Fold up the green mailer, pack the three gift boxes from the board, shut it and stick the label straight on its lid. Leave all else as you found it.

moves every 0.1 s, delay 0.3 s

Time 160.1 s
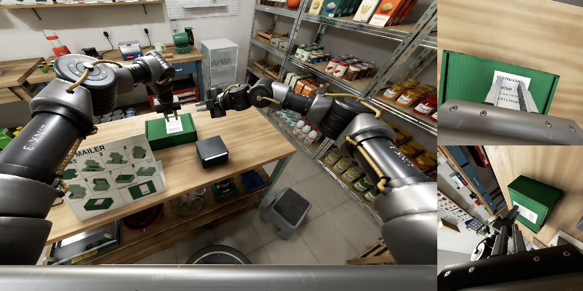C549 R474589390420546540517580443011e582557329 L437616403494598520595500531033e424536331 E500549

R499499499 L506502476
L503505490
L501509499
L501508501
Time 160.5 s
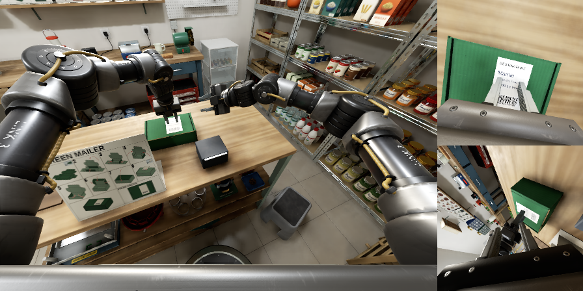C549 R477587391420545540517580443038e584555328 L439615395493598520595500531033e416531328 E500549

L501499498
L502491493
L506491481
L509496471
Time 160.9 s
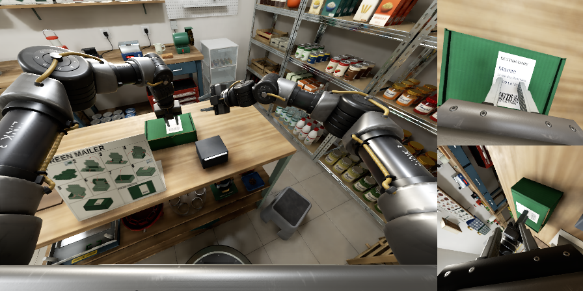C549 R477587391420545540517580443038e584555328 L439617393493598520595500531033e414531328 E500549

L507502477
L502506490
L501509499
L500509501
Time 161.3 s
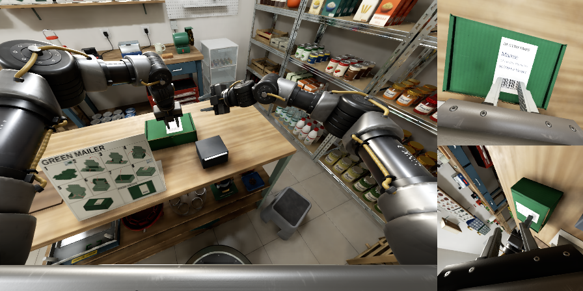C549 R477587391420545540517580443038e584555328 L442614386494598520595500530033e410529327 E500549

hold
L500503499
hold
hold
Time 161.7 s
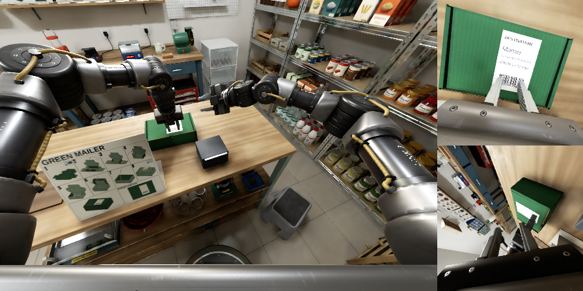C549 R477587391420545540517580443038e584555328 L442617384494598520595500531033e409530327 E500549

L500483499
L497464499
L480456498
L460463495
L448466495e466475480
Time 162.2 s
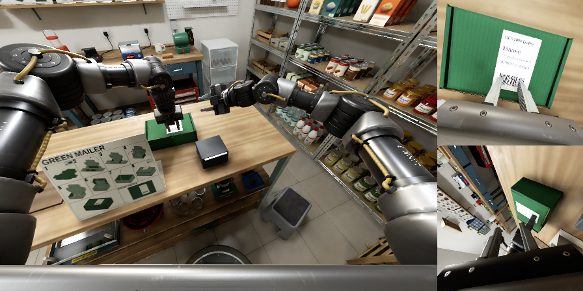C549 R477587391420545540517580443038e584555328 L442615384493598520595500531033e409529326 E500549

L445467495e469471477
L446466495e472473476
L453469494e475481479
L469479496
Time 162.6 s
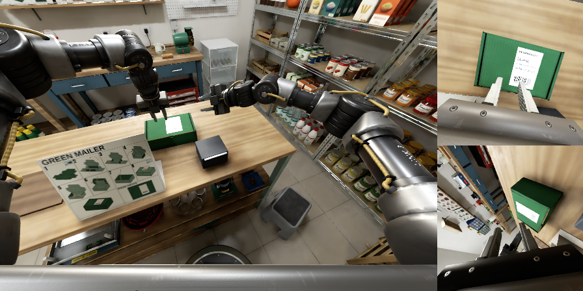C549 R477587391420545540517580443038e584555328 L429599383494598520595500530033e398518321 E500549

L486491499
hold
hold
hold
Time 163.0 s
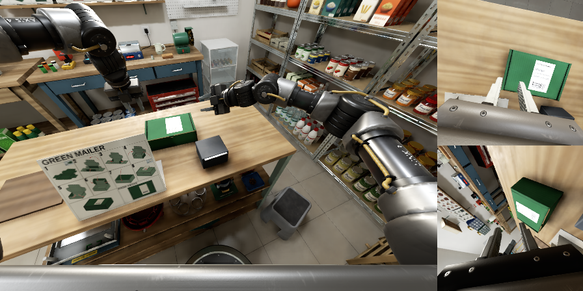C549 R477587391420545540517580443038e584555328 L411587381494598521595500530033e388510312 E500549

hold
hold
hold
hold
